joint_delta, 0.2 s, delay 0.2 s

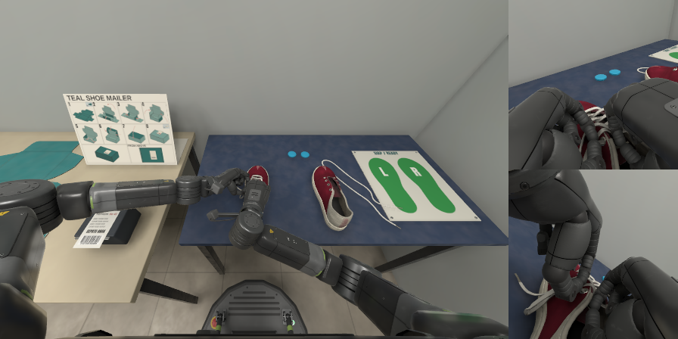R joints 27 9 -65 110 -38 -94 67, 445 -5 70, 47 -13 -87, 86 -15 48, 0, tips 18 39 107, 19 52 108, 6 44 67, -9 40 60, -21 40 54. L joints 74 46 -103 108 10 -17 105, 463 24 79, -1 -62 -78, -91 33 -25, 0, tips 18 -38 107, 20 -51 108, 7 -44 68, -10 -42 60, -22 -41 55. Torso joints 276. Base. Head 0 46. Camera 99 1 603, 66 0 -75, 0 -100 0

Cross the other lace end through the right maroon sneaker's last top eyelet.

R505495501502501492489500t501505498i501496498m500501498r499501498l500501499 L500500500500500501500500t500497498i500503498m500500500r500500500l500500500 B500500500
